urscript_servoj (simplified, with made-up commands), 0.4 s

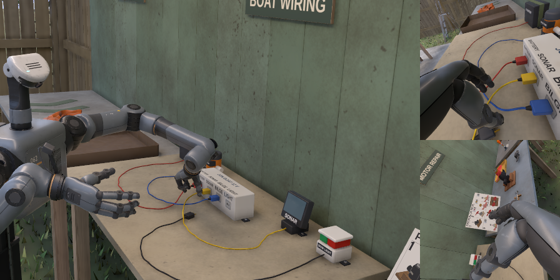R joints -4 46 36 133 -110 60 -76, 492 -256 383, 60 80 -1, 75 -57 -33, 96, tips 17 -13 122, 29 106 123, 6 107 125, -18 107 121. L joints 56 82 -64 90 -113 113 -5, 467 470 96, 18 32 -93, 86 -50 -1, 54, tips 16 -11 124, 27 -82 125, 6 -82 125, -13 -40 66. Torso joints 775. Base. Camera 990 -1385 858, -23 93 -28, 97 25 3
right: servoj([-0.0654, 0.8057, 0.6322, 2.3195, -1.9155, 1.0475, -1.3346])
right: rq_move(0)
right: set_thumb([0.017, -0.013, 0.122])
right: set_index([0.029, 0.106, 0.123])
right: set_middle([0.006, 0.107, 0.125])
right: set_ring([-0.018, 0.107, 0.121])
left: servoj([0.9809, 1.4360, -1.1147, 1.5791, -1.9707, 1.9793, -0.0950])
left: rq_move(111)
left: set_thumb([0.016, -0.011, 0.124])
left: set_index([0.027, -0.082, 0.125])
left: set_middle([0.006, -0.082, 0.125])
left: set_ring([-0.013, -0.040, 0.066])
set_torso([0.775])
set_base([0.000, 0.000, 0.0000])

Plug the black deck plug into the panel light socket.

right: servoj([-0.0703, 0.8028, 0.6286, 2.3228, -1.9191, 1.0427, -1.3363])
left: servoj([1.1602, 1.2646, -1.3961, 1.5817, -1.8756, 1.9562, 0.3227])
left: set_ring([-0.013, -0.040, 0.067])
set_torso([0.777])
set_base([0.000, 0.000, -0.0004])
